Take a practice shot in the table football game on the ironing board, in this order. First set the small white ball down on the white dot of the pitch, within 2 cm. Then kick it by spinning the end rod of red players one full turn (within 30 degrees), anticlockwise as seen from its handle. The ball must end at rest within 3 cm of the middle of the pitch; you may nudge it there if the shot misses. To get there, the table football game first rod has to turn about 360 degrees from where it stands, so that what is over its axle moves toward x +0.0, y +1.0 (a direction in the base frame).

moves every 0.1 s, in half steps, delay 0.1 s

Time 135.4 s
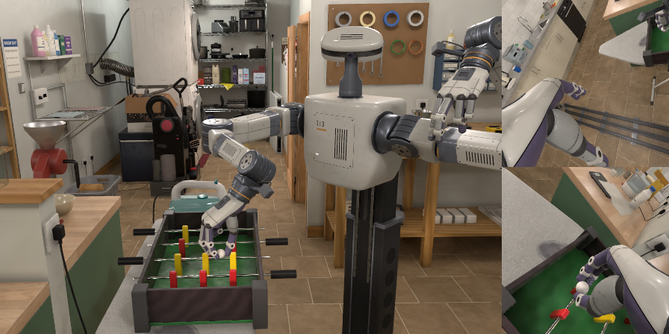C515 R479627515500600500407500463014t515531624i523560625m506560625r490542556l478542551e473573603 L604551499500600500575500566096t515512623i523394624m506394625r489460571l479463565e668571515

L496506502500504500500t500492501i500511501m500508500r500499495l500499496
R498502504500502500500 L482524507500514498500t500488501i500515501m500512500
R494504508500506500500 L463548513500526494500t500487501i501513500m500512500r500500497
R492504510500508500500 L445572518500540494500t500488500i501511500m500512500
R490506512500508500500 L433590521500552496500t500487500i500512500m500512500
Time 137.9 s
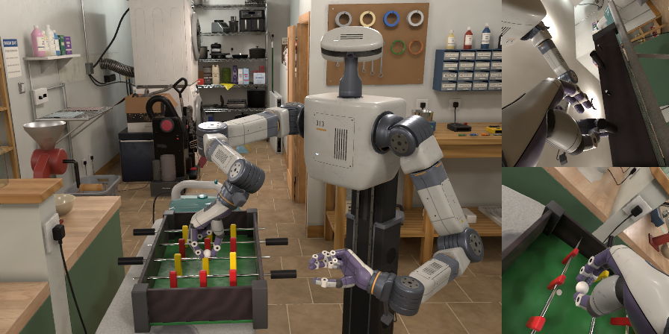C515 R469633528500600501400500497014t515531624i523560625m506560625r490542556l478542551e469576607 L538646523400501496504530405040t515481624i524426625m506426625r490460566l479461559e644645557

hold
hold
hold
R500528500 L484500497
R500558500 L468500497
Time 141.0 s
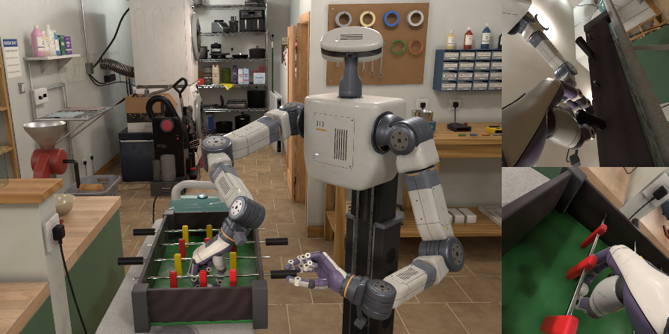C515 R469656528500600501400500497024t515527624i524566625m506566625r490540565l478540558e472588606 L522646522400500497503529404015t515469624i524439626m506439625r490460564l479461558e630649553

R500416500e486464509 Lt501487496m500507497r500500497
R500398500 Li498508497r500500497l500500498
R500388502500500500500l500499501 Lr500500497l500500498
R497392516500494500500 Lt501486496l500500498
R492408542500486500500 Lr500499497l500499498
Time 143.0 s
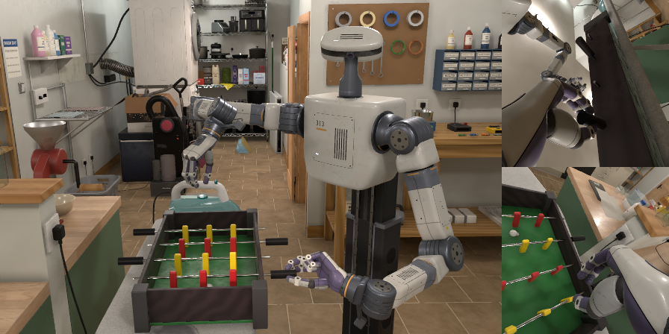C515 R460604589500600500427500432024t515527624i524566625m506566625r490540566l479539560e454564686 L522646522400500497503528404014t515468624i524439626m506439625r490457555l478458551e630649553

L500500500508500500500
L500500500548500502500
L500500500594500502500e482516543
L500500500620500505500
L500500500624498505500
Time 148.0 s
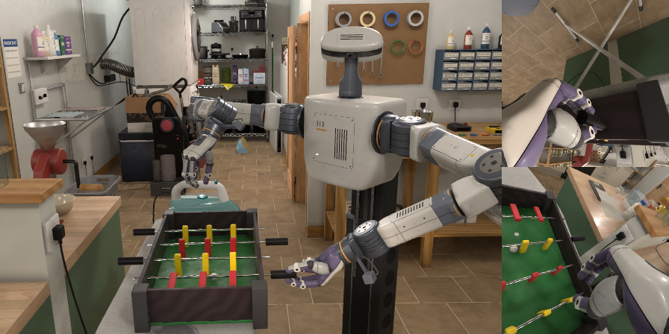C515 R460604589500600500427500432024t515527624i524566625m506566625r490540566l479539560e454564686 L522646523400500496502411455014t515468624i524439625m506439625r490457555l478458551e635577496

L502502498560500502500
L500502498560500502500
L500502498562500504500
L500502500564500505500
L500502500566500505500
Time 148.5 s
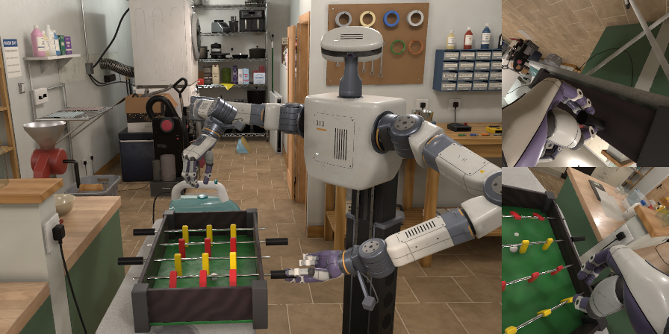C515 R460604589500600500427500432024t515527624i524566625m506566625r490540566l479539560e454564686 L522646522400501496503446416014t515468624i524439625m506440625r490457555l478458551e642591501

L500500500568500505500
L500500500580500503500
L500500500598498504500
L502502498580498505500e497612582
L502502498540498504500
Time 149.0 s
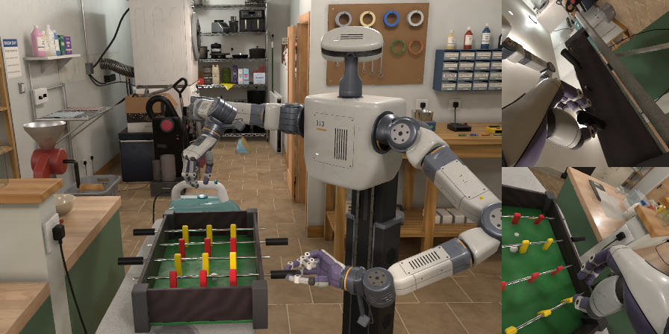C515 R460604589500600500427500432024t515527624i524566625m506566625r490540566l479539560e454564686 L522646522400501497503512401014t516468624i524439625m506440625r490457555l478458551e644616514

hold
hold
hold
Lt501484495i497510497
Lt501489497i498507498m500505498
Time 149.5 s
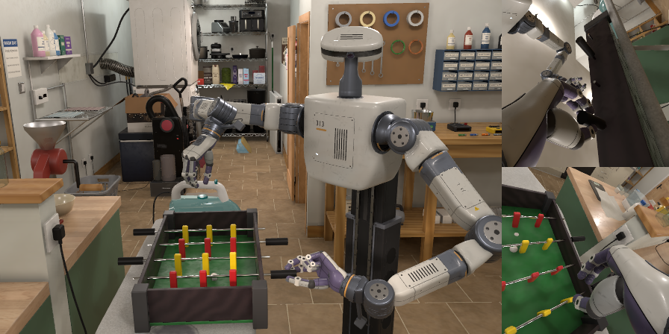C515 R460604589500600500427500432024t515527624i524566625m506566625r490540566l479539560e454564686 L522646522400500497503529404014t516468624i524439625m506440625r490457555l478458551e644623520

Lt500497499i500502499m500501499
Lt500501500i501499500m500498500
Lt500503500i500497500m500497500
Lt500507500i500493500m500492500r500501501l500500501
Lt500519500i499484499m500481499r500502504l500501504
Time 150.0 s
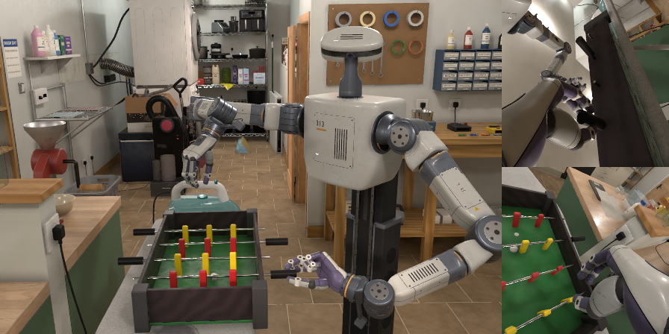C515 R460604589500600500427500432024t515527624i524566625m506566625r490540566l479539560e454564686 L522646522400500496503529404018t516470624i525437626m506437626r490457555l478458551e644623520

Lt500529500i499475500m500470499r500503505l501503504
Lt500530500i499465499m500465499r500501506l500501504
Lt500525498i500473499m500474500
Lr500500502l500500502
Lr500500502
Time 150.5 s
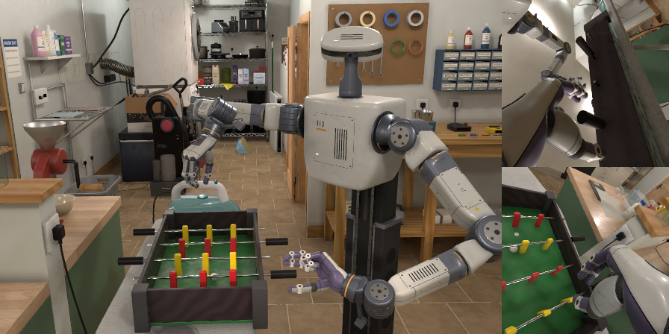C515 R460604589500600500427500432024t515527624i524566625m506566625r490540566l479539560e454564686 L522646522400500496504529404093t515505624i524398625m506397625r490459562l478460556e644623520

Lr500500502l501500502
Lr500500502
Lr500500502l500500502
hold
hold
Ll501500501
hold
Ll501501501
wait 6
L502500500
L508500500
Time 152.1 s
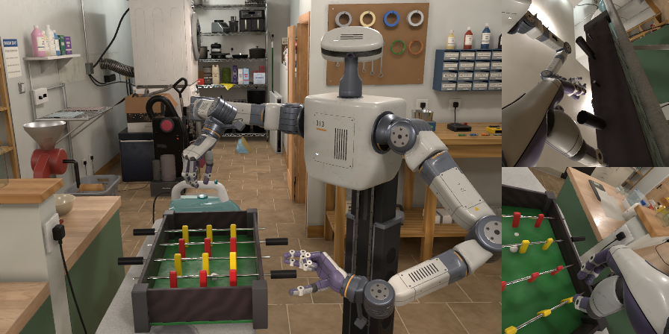C515 R460604589500600500427500432024t515527624i524566625m506566625r490540566l479539560e454564686 L522646522400500496503529404096t515512623i524394624m506393625r490460566l479461560e644623520

L522500501e518498509
L538500503e531494515
L556500504e545486520
L560496502496502502500e545482520
L532486505490506508500
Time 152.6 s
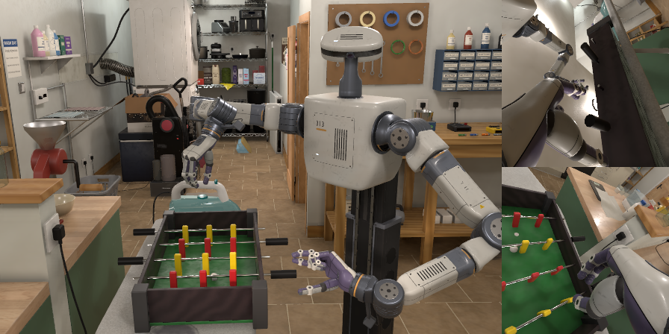C515 R460604589500600500427500432024t515527624i524566625m506566625r490540566l479539560e454564686 L530646523400500496504529404096t515512623i524394624m506393625r490460566l479461560e650622523

L498472508477512515500
L474458511465520523500
L461446514455528528500
L451438518443534536500
L443436520434540543500
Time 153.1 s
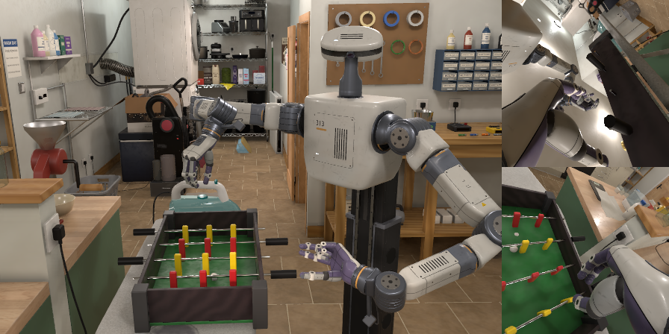C515 R460604589500600500427500432024t515527624i524566625m506566625r490540566l479539560e454564686 L530638526402486511488505401096t515512623i524394624m506393625r490460566l479461560e648621521

L433440519428546547500
L425444521424552545500
L419452521424552543500
L417460521424552541500
L415466521422554539500
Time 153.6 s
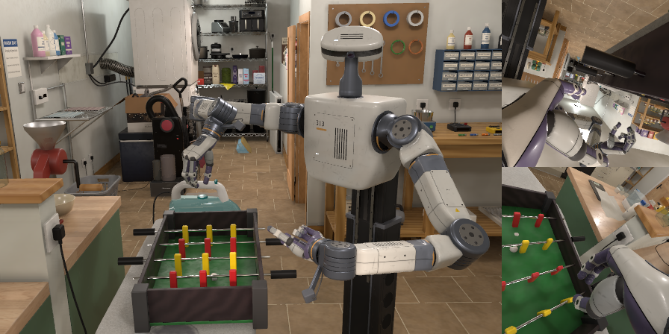C515 R460604589500600500427500432024t515527624i524566625m506566625r490540566l479539560e454564686 L514623533427474563463438431096t515512623i524394624m506393625r490460566l479461560e618621510

L411470523420556537500
L409480524421554533500
L407488526421554529500
L409494526421550523500
L415500527425544519500
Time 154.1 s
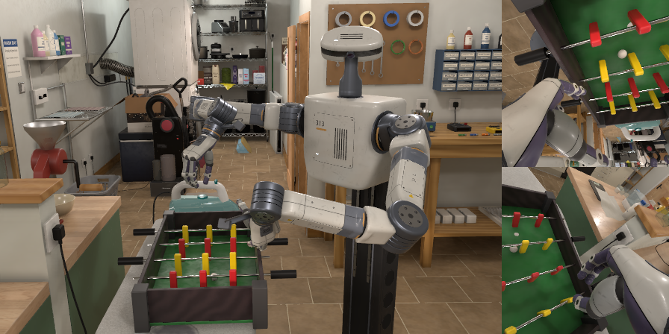C515 R460604589500600500427500432024t515527624i524566625m506566625r490540566l479539560e454564686 L493618540471515595474404507096t515512623i524394624m506393625r490460566l479461560e580606505

L425504525433538513500
L437508522446530510500e423440529
L455508516460520506500e451448518
L470508511474512505500e470458511
L486504505488506504500e488476504
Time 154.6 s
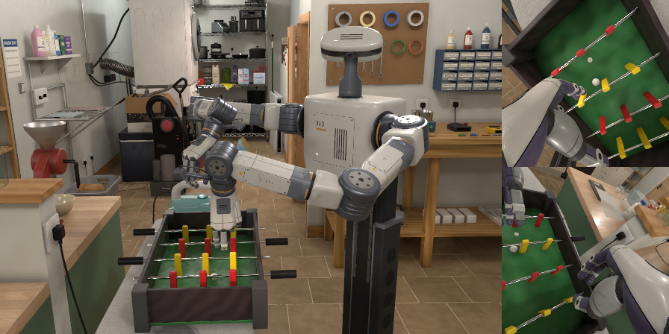C515 R460604589500600500427500432024t515527624i524566625m506566625r490540566l479539560e454564686 L477620545495559581494419558096t515512623i524394624m506393625r490460566l479461560e558589512

hold
hold
L500500500500498500500
hold
hold
hold
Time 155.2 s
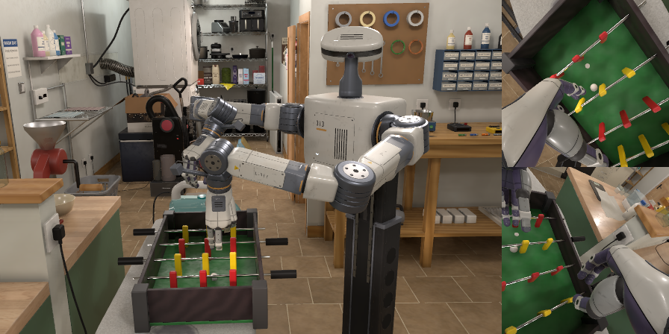C515 R460604589500600500427500432024t515527624i524566625m506566625r490540566l479539560e454564686 L474621545497566575498424565096t515512623i524394624m506393625r490460566l479461560e556586512

hold
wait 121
L500536500
L500574500
L500596500
L500590500
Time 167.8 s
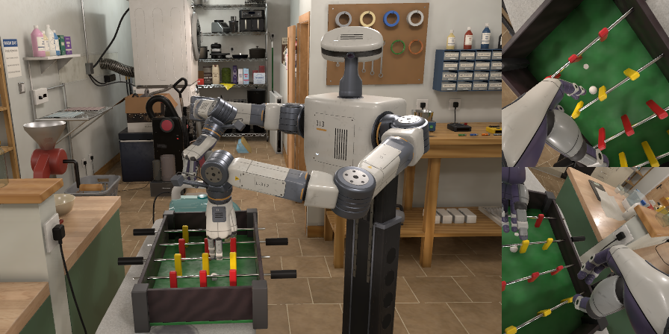C515 R460604589500600500427500432024t515527624i524566625m506566625r490540566l479539560e454564686 L474628546497565576498424565096t515512623i524394624m506393625r490460566l479461560e557589513

L500578500
L500560502502500500500
L500532508510500500500
L499512514518500501500
L502498512526500503500
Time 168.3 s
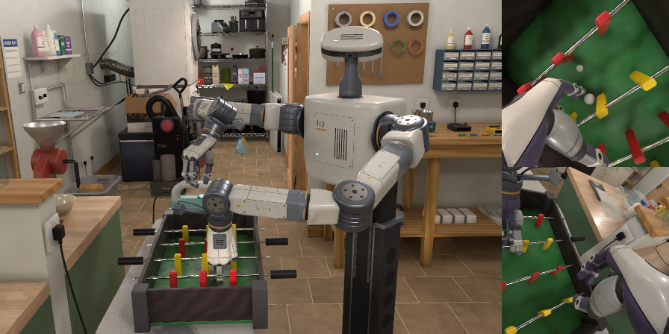C515 R460604589500600500427500432024t515527624i524566625m506566625r490540566l479539560e454564686 L474646547497562579498421562096t515512623i524394624m506393625r490460566l479461560e558599515

L502496506532500505500
L504496500532500509500
L506498500532500513500
L508496500529502515500
L510496502529502517500e528526493
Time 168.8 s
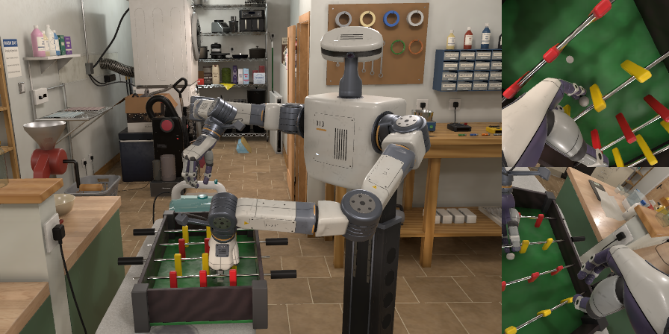C515 R460604589500600500427500432024t515527624i524566625m506566625r490540566l479539560e454564686 L475644549494538592505408539096t515512623i524394624m506393625r490460566l479461560e562604515

L506496506528502513500
L504498508526502507500
L498494502510502500500
L496494492490500494500
L494490488476498489500
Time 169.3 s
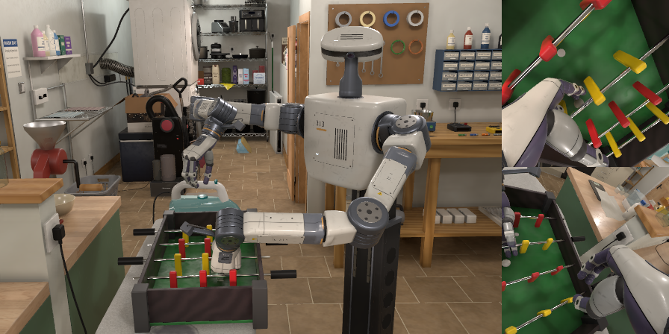C515 R460604589500600500427500432024t515527624i524566625m506566625r490540566l479539560e454564686 L476642549494522597511403523096t515512623i524394624m506393625r490460566l479461560e566609515

L494486488473498485500
L493470486475498483500
L493454482481498485500
L495438484488500492500
L498428490
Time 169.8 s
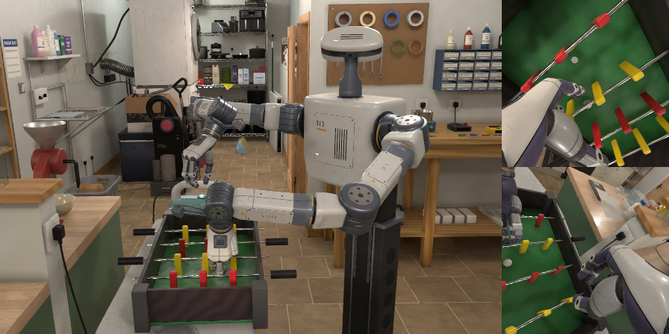C515 R460604589500600500427500432024t515527624i524566625m506566625r490540566l479539560e454564686 L474637546496541591500409541096t515512623i524394624m506393625r490460566l479461560e560600514

L500418494
L502418498e492458490
L504420500e494460490
L512422500e503462486
L532432501
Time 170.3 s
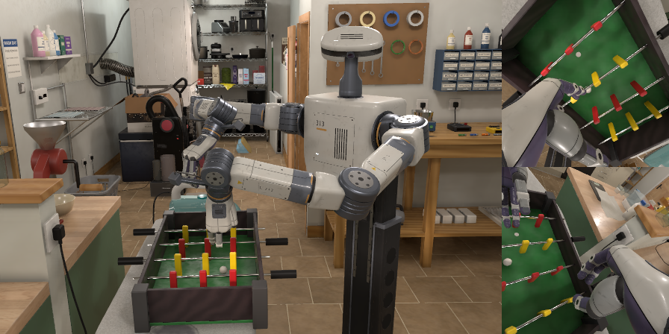C515 R460604589500600500427500432024t515527624i524566625m506566625r490540566l479539560e454564686 L475616544497543590499410543096t515512623i524394624m506393625r490460566l479461560e558590512

L552438500
L566450501e549490464
L566462501e554480462
L544478502e537480473
L516494501502500498500
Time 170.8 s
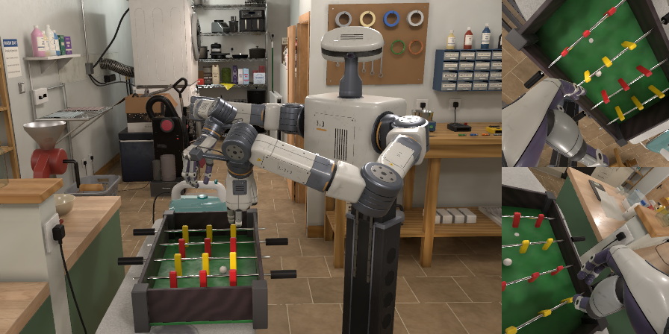C515 R460604589500600500427500432024t515527624i524566625m506566625r490540566l479539560e454564686 L488602545496543590499410543096t515512623i524394624m506393625r490460566l479461560e568585504

hold
hold
hold
hold
hold
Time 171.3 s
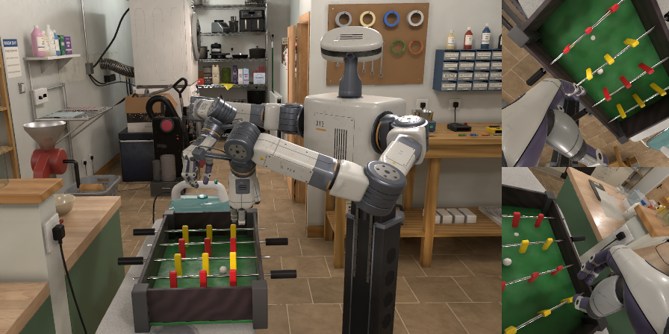C515 R460604589500600500427500432024t515527624i524566625m506566625r490540566l479539560e454564686 L489602545497542591498409542096t515512623i524394624m506393625r490460566l479461560e569584503

hold
hold
hold
hold
hold
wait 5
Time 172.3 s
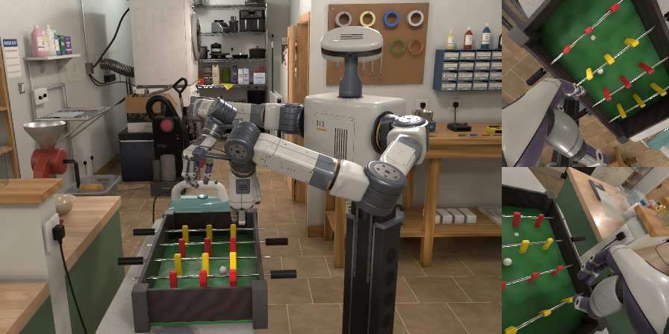C515 R460604589500600500427500432024t515527624i524566625m506566625r490540566l479539560e454564686 L489602545497542591498409542096t515512623i524394624m506393625r490460566l479461560e569584503

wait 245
R509512482498510498500t500497500i500504500m500504500 L507500464
R517528463496524498500 L517500425
R531548437494538498500 L522500399
R539562419492550498500 L522502395e527472483
R546570408490558498500 L522500395e523468485
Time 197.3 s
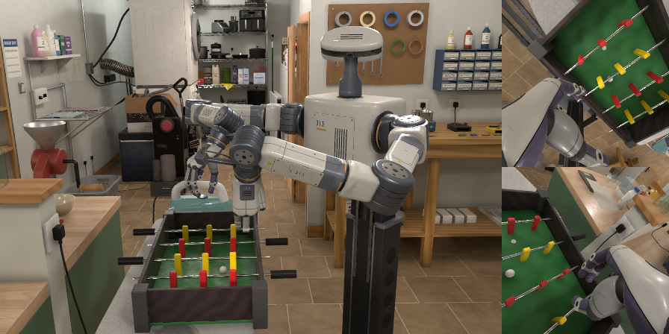C515 R464611580501600496415499447031t515524624i524570625m506570625r490540566l479539560e451566675 L492602530497542591498409542096t515512623i524394624m506393625r490460566l479461560e573583501

R546572408490560498500 L522500399e516470489
R548570412490560496500 L522500405
R543562420490554496500e533526363 L519500415
R535550435492544498500e534498389 L512502444
R522538455494530500500e527486425
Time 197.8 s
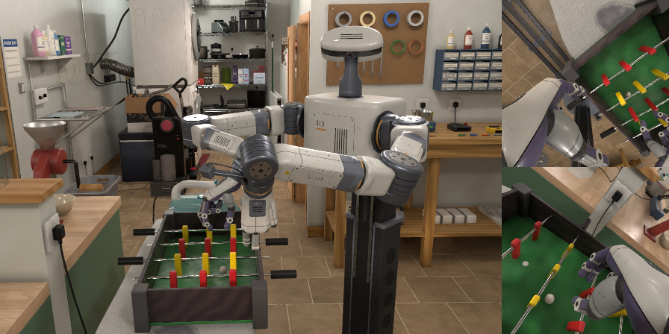C515 R476629557501599488400500495031t515524624i524570625m506570625r490540566l479539560e454575636 L498602506497541591498409541096t515512623i524394624m506393625r490460566l479461560e576576498

R511544478496516500500
R502558494
R498568502
R500572502
R500570500502500500500
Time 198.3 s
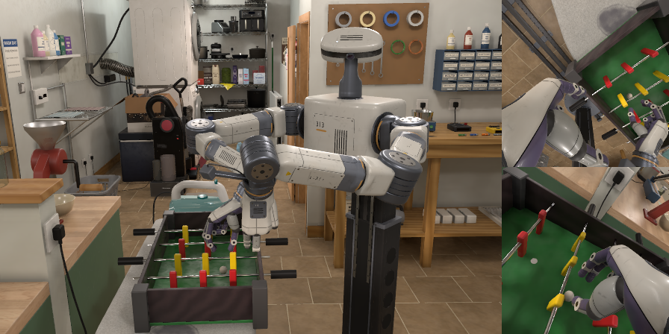C515 R477641553499599486400500505031t515524624i524570625m506570625r490540566l479539560e458578626 L498602505497542591498409542096t515512623i524394624m506393625r490460566l479461560e576576499

R502568498504500500500
R500554498508500500500
R500538498512500498500
R500520500
hold
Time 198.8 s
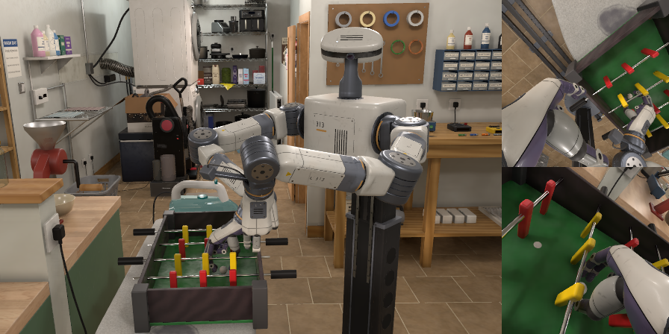C515 R477656553499600492400500505031t515524624i524570625m506570625r490540566l479539560e460585623 L498602505497542591498409542096t515512623i524394624m506393625r490460566l479461560e576576499

R500500500
hold
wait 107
Rt500505500i500495500m500495500
hold
Ri500495500m500495500
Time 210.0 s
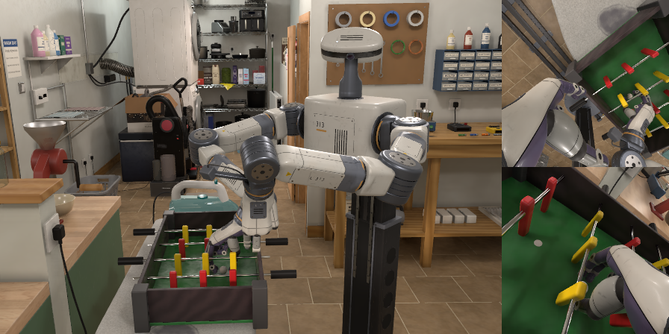C515 R478657553500600493400500505026t515526624i524568625m506568625r490540566l479539560e461585622 L498602505497542591498409542096t515512623i524394624m506393625r490460566l479461560e576576499

Rt500504499i500499499m500499499r500500499
R498500500t500501500i500499500m500499500r500499500
R490500502506502500500t500503499i500498500m500498500r500500499l500500499
R480500503510504500500t500507498i499496499m500496499r500500497l500501498
R474500503514508499500t500499500i500499500m500499500r500501500l501500500
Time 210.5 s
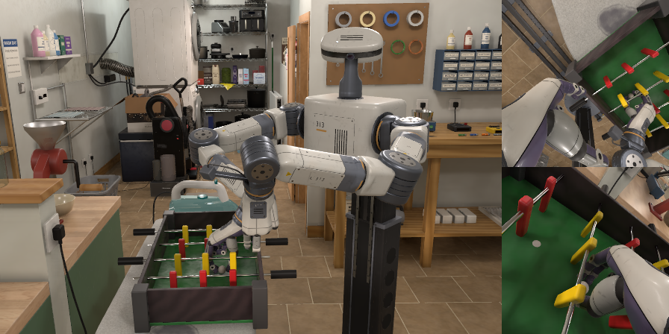C515 R476657553499600495400500506018t515531624i524564625m506564625r490540566l479539559e461585622 L498602505497542591498409542096t515512623i524394624m506393625r490460566l479461560e576576499

R474500503518512499500i500501500m500501500r500500501l500500501
R472500503522508497500i501502501l500500501
R474498503522500497500t500499501
R472498503520492499500
R474500503518488499500
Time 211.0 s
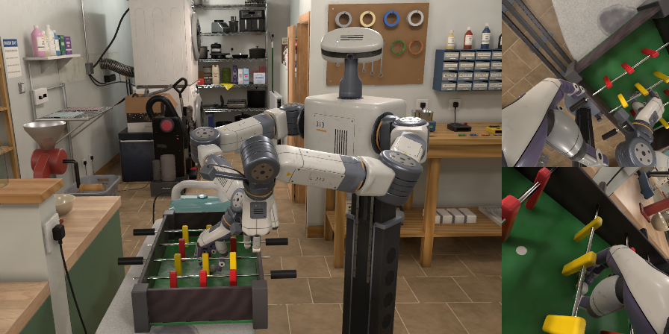C515 R469657555502599512401500511020t515529624i524564626m506565625r490540566l478539559e462584619 L498602505497542591498409542096t515512623i524394624m506393625r490460566l479461560e576576499

R482500503512490498500
Rm500499500
hold
hold
hold
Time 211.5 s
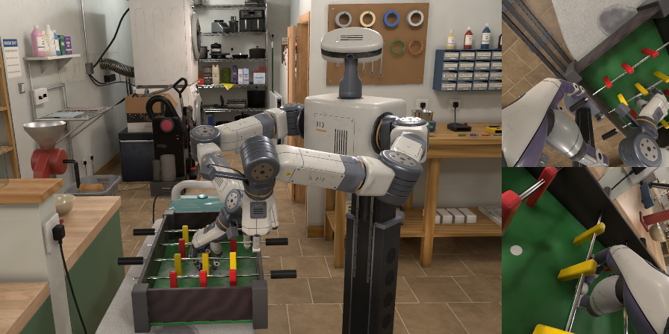C515 R466656556501598519400500505020t515529625i524565626m506564625r490540566l478539559e462582618 L498602505497542591498409542096t515512623i524394624m506393625r490460566l479461560e576576499

hold
hold
hold
hold
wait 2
Rt500499500i499501500m500502500
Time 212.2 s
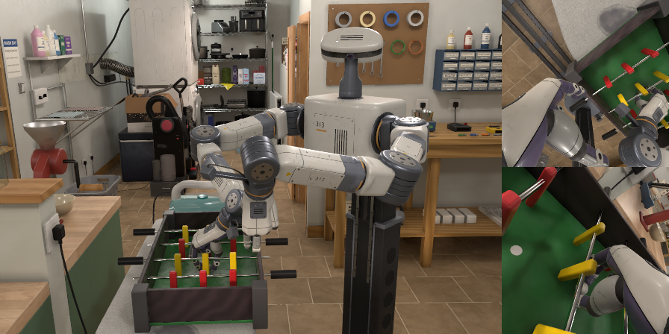C515 R466656556501598519400500505020t515529625i524565626m506564625r490540566l478539559e462582618 L498602505497542591498409542096t515512623i524394624m506393625r490460566l479461560e576576499

Rt500495500i499505500m500506500
Ri500505500
hold
hold
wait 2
R500482500496500502500
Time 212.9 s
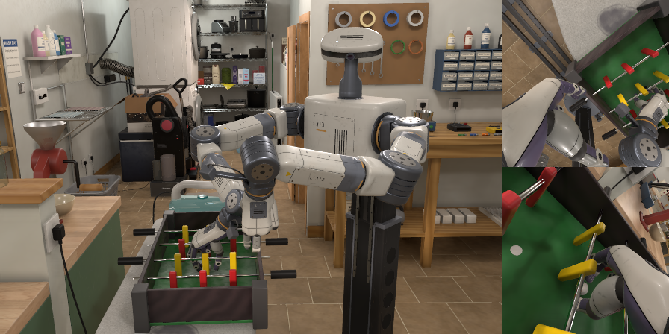C515 R466656556501598519400500505030t515524625i524570626m506570625r490540566l478539559e462582618 L498602505497542591498409542096t515512623i524394624m506393625r490460566l479461560e576576499

R500456502492500502500
R500430502492500500500
R500418502494500500500
R500414500e494430504
R500410500e500410500
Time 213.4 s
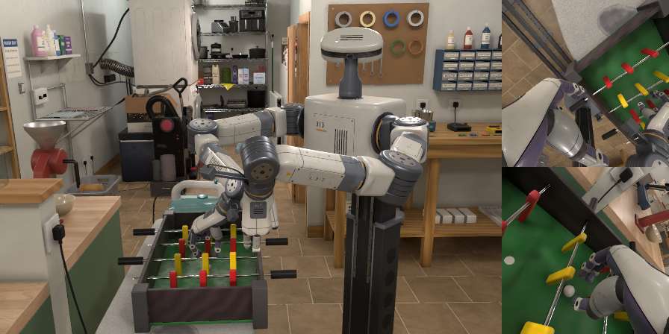C515 R466644556501599514400500505031t515524625i524570626m506570625r490540566l478539559e460576621 L498602505497542591498409542096t515512623i524394624m506393625r490460566l479461560e576576499

R500410504e502412504
R500412512500498500500e501414518
R493424522498486498500e495422538
R491444536496474498500
R490462548496466498500 L500498502
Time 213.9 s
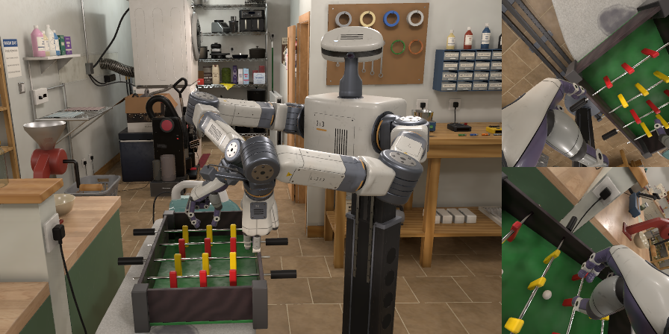C515 R466622558500599513400500501031t515524625i524570626m506570625r490540566l478539559e459554625 L498602505497542591498409542096t515512623i524394624m506393625r490460566l479461560e576576499

R490470552494464498500
R490472554494462498500
R490472554494462496500
R490472554494462498500e484508607
R490474554494464498500
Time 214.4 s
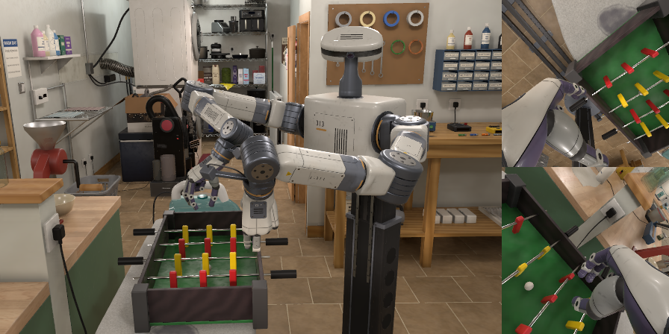C515 R463614570499600508405501470031t515524625i524570626m506570625r490540566l478539559e453549649 L498602505497542591498409542096t515512623i524394624m506393625r490460566l479461560e576576498

R488474554494464498500
R488472554494464496500
R488472554494464496500
R490474554494464498500
R492480540496474498500
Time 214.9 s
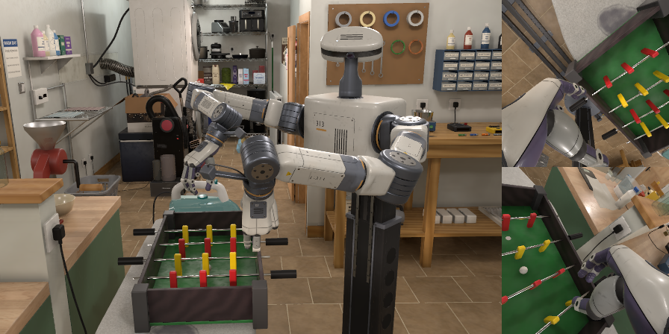C515 R461607584500600502420501440031t515524625i524570626m506570625r490540566l478539559e453552677 L498602505497542591498409542096t515512623i524394624m506393625r490460566l479461560e576576498

R497490518498488500500
hold
R500502496
hold
hold
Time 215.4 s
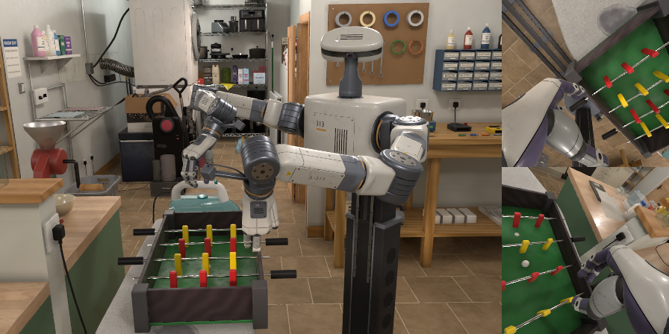C515 R460604589500600500427500431031t515524625i524570626m506570625r490540566l478539559e455554687 L498602505497542591498409542096t515512623i524394624m506393625r490460566l479461560e576576498

hold
R500500502
R500500502
hold
hold
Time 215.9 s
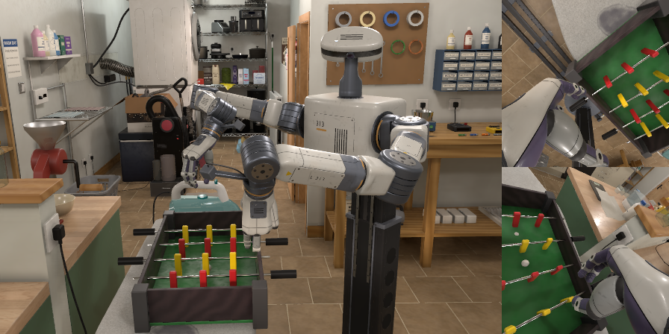C515 R460604589500600500427500431031t515524625i524570626m506570625r490540566l478539559e455554687 L498602505497542591498409542096t515512623i524394624m506393625r490460566l479461560e576576499

hold
hold
hold
hold
hold
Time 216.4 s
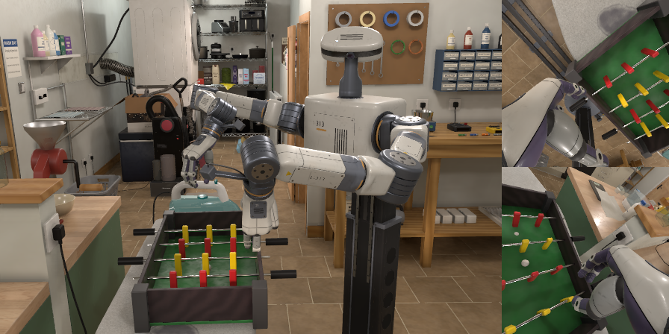C515 R460604589500600500427500431031t515524625i524570626m506570625r490540566l478539559e456554687 L498602505497542591498409542096t515512623i524394624m506393625r490460566l479461560e576576498

hold
hold
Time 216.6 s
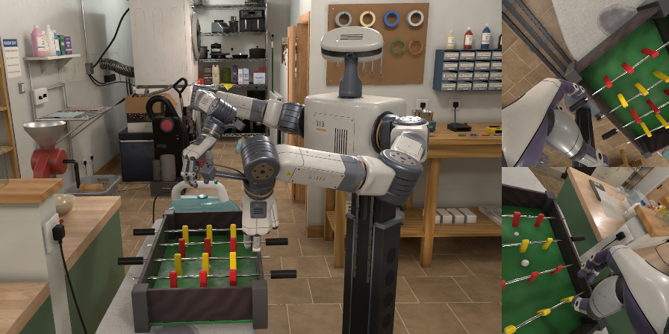C515 R460604589500600500427500431031t515524625i524570626m506570625r490540566l478539559e456554687 L498602505497542591498409542096t515512623i524394624m506393625r490460566l479461560e576576498

hold
hold
hold
hold
hold
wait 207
done
